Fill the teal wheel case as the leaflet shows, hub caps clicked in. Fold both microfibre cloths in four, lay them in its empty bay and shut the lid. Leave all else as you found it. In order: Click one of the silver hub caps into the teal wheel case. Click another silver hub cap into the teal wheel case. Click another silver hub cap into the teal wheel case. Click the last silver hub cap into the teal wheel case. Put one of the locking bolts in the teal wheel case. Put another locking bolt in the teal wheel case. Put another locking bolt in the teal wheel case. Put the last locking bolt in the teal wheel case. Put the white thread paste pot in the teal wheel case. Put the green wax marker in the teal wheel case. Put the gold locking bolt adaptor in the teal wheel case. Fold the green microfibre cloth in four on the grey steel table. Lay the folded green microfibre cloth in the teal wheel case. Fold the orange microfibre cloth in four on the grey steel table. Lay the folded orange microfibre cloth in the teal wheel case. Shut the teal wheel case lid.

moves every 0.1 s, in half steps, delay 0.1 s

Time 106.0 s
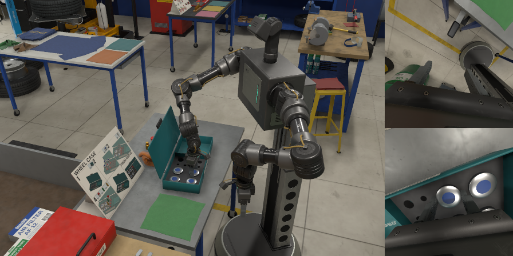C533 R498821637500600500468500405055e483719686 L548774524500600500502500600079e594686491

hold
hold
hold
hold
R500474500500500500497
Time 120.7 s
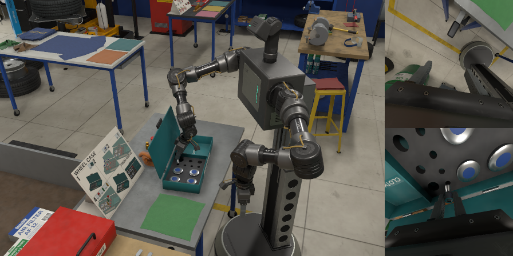C533 R475809657468594513464500407020e477706692 L548775524500600500502500600079e594686491

hold
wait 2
R500500500
R500502500
R500506500
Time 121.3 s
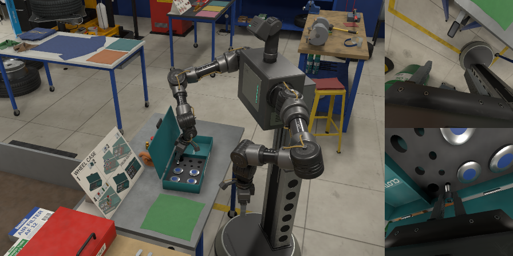C533 R475810657468594512464500407020e477707692 L548775524500600500502500600079e594686491

R500506500
R500506500
R499506502
R499508502
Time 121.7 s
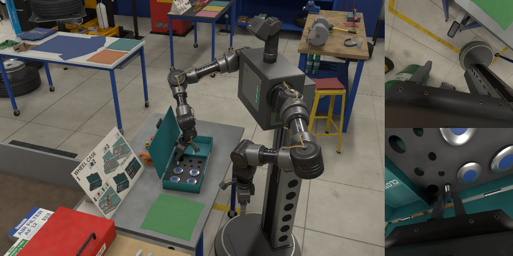C533 R475812657468594512464500407020e478708692 L548775524500600500502500600079e594686491

R499508502
R500500500
hold
hold
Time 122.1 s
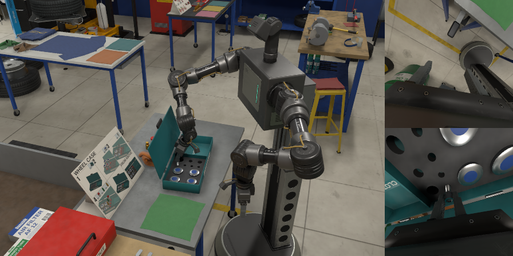C533 R475813657468594512464500407020e478709692 L548775524500600500502500600079e594686491

hold
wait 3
R501498503
R502498501499500502500
hold
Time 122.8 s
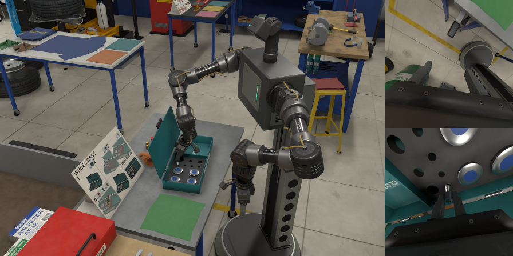C533 R475813657468594512464500407020e478708692 L548775524500600500502500600079e594686491

hold
R500502500
R500504500
R500506500
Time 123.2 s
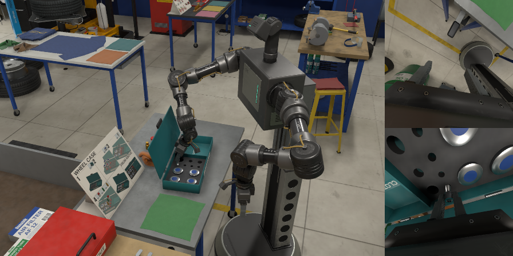C533 R475813657467594512464500407020e478709692 L548775524500600500502500600079e594686491

R500506500
R502508501
R502508501
R500506500
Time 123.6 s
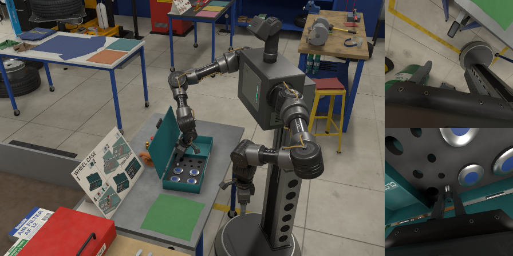C533 R475814657468594512464500407020e478710692 L548775524500600500502500600079e594686491

R500506500
R500506500
R500506500
R500506500
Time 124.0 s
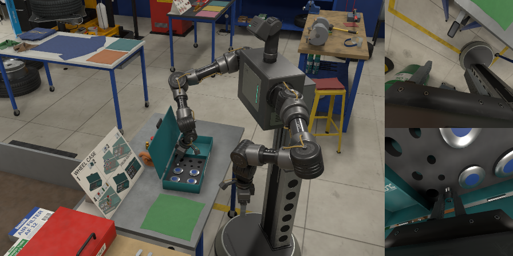C533 R475816657468594512464500407020e479711691 L548775524500600500502500600079e594686491

R500506500
R499506502
R499506502
R500508500
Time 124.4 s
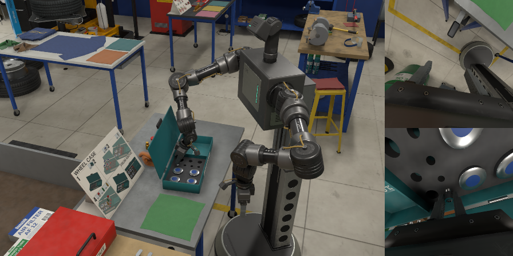C533 R475817657468594512464500407020e479712691 L548775524500600500502500600079e594686491

R500508500
R502506501
R500500500
hold
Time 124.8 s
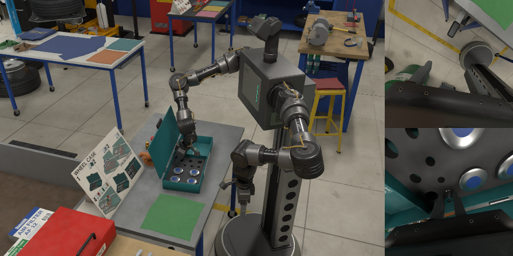C533 R475818657467594512464499407020e479713691 L548775524500600500502500600079e594685491

hold
hold
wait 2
R501500503500500500510
hold
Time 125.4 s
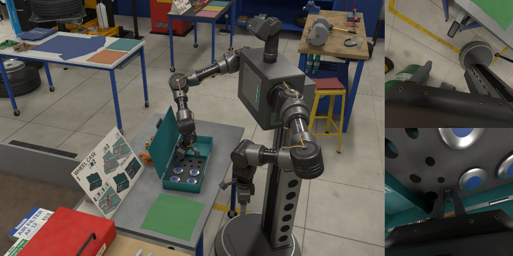C533 R475818657468594512464500407020e479713691 L548775524500600500502500600079e594686491

hold
R500500500
hold
hold
R507474498
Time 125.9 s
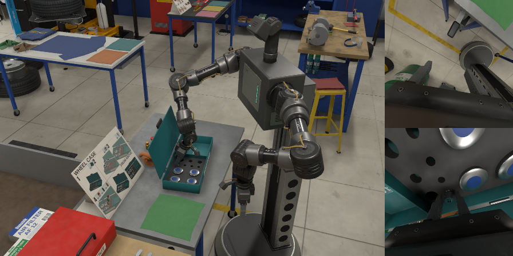C533 R475818657468594512464500407030e479713691 L548775524500600500502500600079e594686491

R515450499
R529436521497508497500
R542440547494520494500
R549452575491528490500
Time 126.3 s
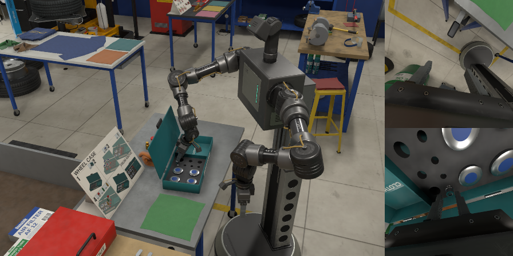C533 R478810658469594512462499407030e477707693 L548775523500600500502500600079e594686491

R553470594487534489500
R551480606488536487500
R545484606490536488500
R534488593491538490500
